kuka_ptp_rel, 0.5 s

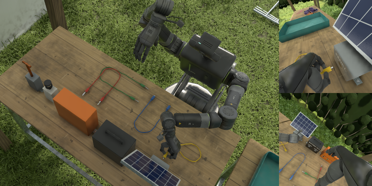R joints 168 22 -84 50 -82 116 -149, 466 -192 453, 0 0 -100, 100 0 0, 96, tips 15 -12 123, 21 106 124, 4 106 125, -13 107 122, -28 104 102. L joints 124 11 -98 64 75 -103 148, 692 107 44, 37 -16 -91, 1 -98 17, 2, tips 18 -34 106, 18 -57 109, 6 -45 62, -10 -43 56, -22 -42 51. Torso joints 107. Base. Camera 1236 212 1527, -45 -25 -86, -57 82 6

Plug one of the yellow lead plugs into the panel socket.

L: PTP_REL {A1 -0.02, A2 0.31, A3 0.01, A4 0.28, A5 -0.07, A6 0.03, A7 -0.02}
L: GRIP(0.0)
